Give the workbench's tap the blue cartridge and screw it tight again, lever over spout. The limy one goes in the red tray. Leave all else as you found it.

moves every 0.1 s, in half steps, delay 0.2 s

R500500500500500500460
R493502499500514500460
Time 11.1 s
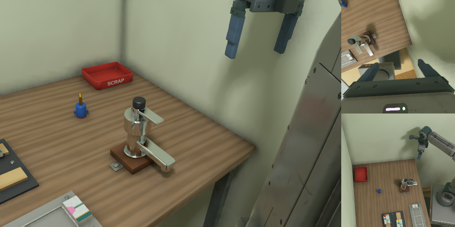C532 R547543388500600499589500545110e538490301

R481506498502534501460
R461516494502562501470
R439524489500584500500
R420532487500598500500
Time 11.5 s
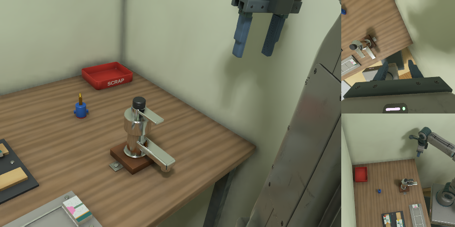C532 R543545387500600500597500524040e538490299

R410534487500604500500
R409534486500606503500
R408536487500606503500
R407536484499604502500
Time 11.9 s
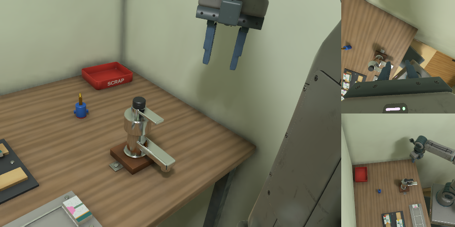C532 R526551385500600500589500455040e537490297

R406536486499604502500
R413534487500606503500
R422530488500606503500
R436526490499604502500
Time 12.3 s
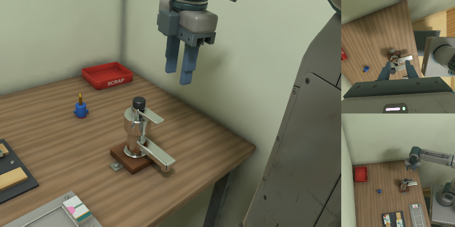C532 R508559382500600500536500407040e535490299

R447520493499604502500
R463514495500594500500
R475508496500574500500
R488504498500548500500
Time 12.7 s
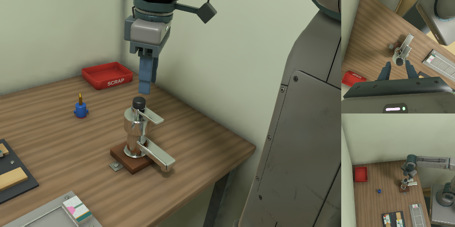C532 R496563380500600500467500406040e534490302

R496502499
hold
hold
R502502501
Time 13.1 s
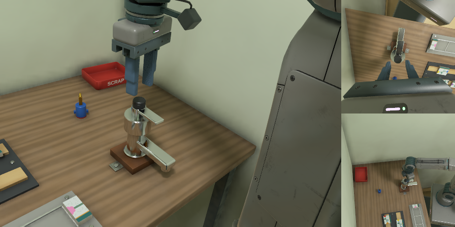C532 R495564380500600500448500415040e533490302

R502512501
R502526501502498501500
R500536500
R501538498
R500530500
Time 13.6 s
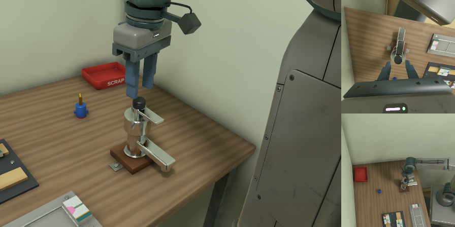C532 R495567380500600500449500414040e533490303

R500520500
hold
hold
hold
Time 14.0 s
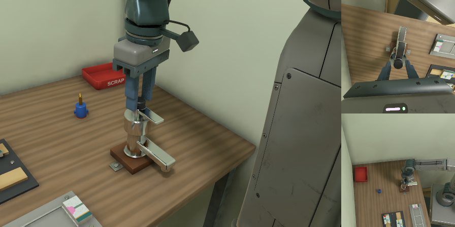C532 R495573380500600500449500414040e533491303

R500500500500500500460
hold
R500500500
hold
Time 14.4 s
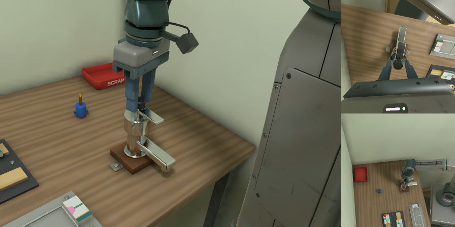C532 R495573380500600501449500414025e533491303

R500500500500496500500
R500500500500486500500
R500500500500470500500
R500500500500454500500
R500500500500432500500
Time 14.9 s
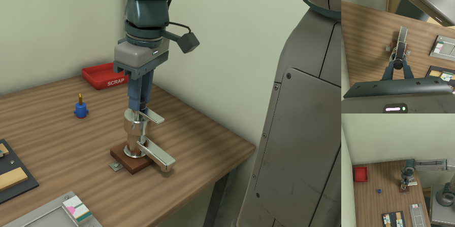C532 R495573380500600500457500410024e533491303

R500500500500406500500
R500500500501388498500
R500500500501382498500
R500500500501382498500
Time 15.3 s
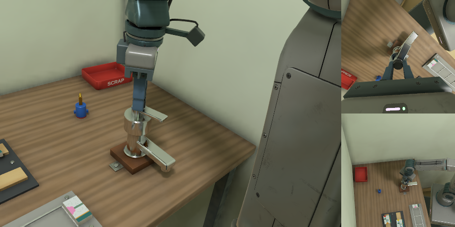C532 R495573380499600500515500401024e533491304

R500500500501382498500
R500500500501382498500
R500500500501382498500
R500500500501382498500
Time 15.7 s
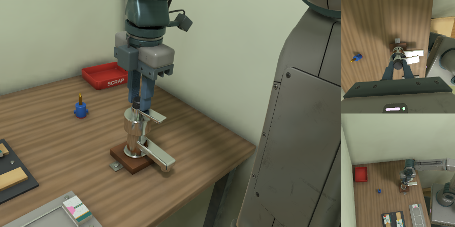C532 R495573380500600500583500444024e533491304

R500500500501382498500
R500500500501382498500
R500500500501382498500
R500500500503382500500
